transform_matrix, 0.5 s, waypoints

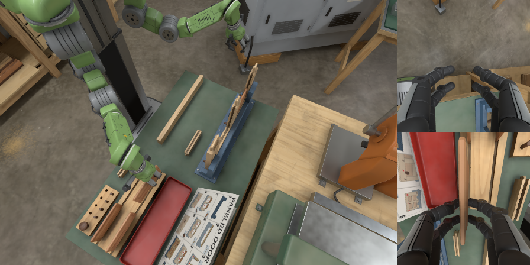R 460 -420 138, 12 0 -99, -99 0 -12, 9, tips 18 -12 145, 18 13 145, -18 12 146, -18 -13 145. L 496 390 170, 26 25 -94, 97 -7 25, 34, tips 19 25 146, 18 -25 146, -18 -26 147, -18 25 147. Base. Camera 712 -497 972, -19 38 -91, 88 47 1
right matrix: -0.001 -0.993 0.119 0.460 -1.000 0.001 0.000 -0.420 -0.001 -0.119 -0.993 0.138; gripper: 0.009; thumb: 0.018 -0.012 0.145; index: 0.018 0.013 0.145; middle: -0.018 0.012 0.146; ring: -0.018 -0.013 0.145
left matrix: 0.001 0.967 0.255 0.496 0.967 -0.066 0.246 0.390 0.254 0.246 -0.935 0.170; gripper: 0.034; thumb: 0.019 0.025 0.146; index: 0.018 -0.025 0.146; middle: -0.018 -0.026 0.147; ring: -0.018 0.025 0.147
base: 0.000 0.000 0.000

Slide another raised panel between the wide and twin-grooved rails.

right matrix: -0.068 -0.993 0.097 0.546 -0.997 0.065 -0.038 -0.267 0.031 -0.099 -0.995 0.221; gripper: 0.000; thumb: 0.018 0.021 0.124; index: 0.018 -0.031 0.113; middle: -0.018 -0.033 0.111; ring: -0.018 0.031 0.113
left matrix: 0.002 0.967 0.255 0.496 0.967 -0.066 0.245 0.390 0.254 0.246 -0.935 0.170; middle: -0.018 -0.025 0.146
